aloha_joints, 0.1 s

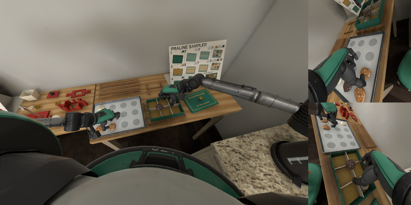R joints 66 39 -90 97 83 -40 -9, 425 -10 109, -13 7 -99, 44 90 1, 37, tips 15 11 124, 15 82 125, 6 44 74, -10 40 66, -22 39 60. L joints -7 92 -47 128 5 -20 63, 273 279 48, -1 0 -100, -88 48 1, 35, tips 15 -12 111, 15 -81 112, 6 -44 74, -10 -40 66, -21 -39 59. Torso joints 423. Base. Head 8 56. Camera 73 10 610, 55 8 -83, 14 -99 0
[-0.123, 1.607, -0.824, 2.239, 0.094, -0.352, 1.104, 0.37, 0.015, -0.012, 0.111, 0.015, -0.081, 0.112, 0.006, -0.044, 0.074, -0.010, -0.040, 0.066, -0.021, -0.039, 0.059, 1.144, 0.689, -1.579, 1.686, 1.450, -0.696, -0.163, 0.38, 0.015, 0.011, 0.124, 0.015, 0.082, 0.125, 0.006, 0.044, 0.074, -0.010, 0.040, 0.066, -0.022, 0.039, 0.060, 0.423, 0.000, 0.000, 0.000, 0.139, 0.971]

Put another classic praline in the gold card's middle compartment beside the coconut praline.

[-0.130, 1.615, -0.856, 2.201, -0.003, -0.301, 1.182, 0.37, 0.015, -0.013, 0.111, 0.015, -0.082, 0.112, 0.006, -0.044, 0.074, -0.010, -0.040, 0.066, -0.021, -0.039, 0.059, 1.144, 0.690, -1.578, 1.686, 1.451, -0.696, -0.163, 0.39, 0.015, 0.011, 0.124, 0.015, 0.083, 0.125, 0.007, 0.044, 0.074, -0.010, 0.040, 0.066, -0.021, 0.039, 0.060, 0.423, 0.000, 0.000, 0.000, 0.138, 0.971]
